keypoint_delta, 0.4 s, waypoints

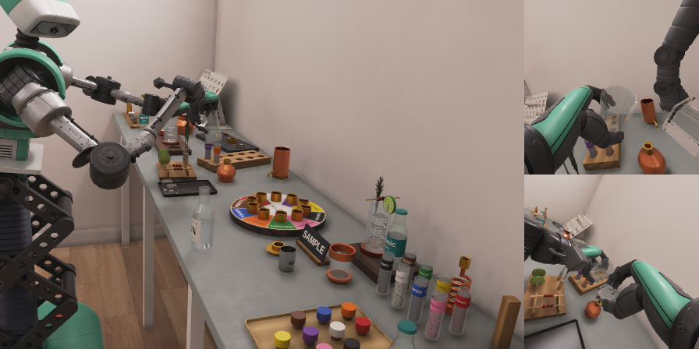R -172 318 1573, 4 88 48, 30 -47 83, 25, tips 15 26 124, 24 66 125, 6 67 125, -10 41 57, -22 41 52. L -156 367 1707, 70 70 16, -45 60 -66, 53, tips 15 -14 125, 24 -81 125, 6 -82 125, -10 -43 56, -22 -42 51. Base. Camera 568, 2 30 95, 100 -7 0

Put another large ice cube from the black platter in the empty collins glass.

R502468534514472553511477520t502514497i499492498m500494498r499501499l500501499 L500499500506492510493509491t502469493i499514498m501515497r500500500l500500500 B500500500
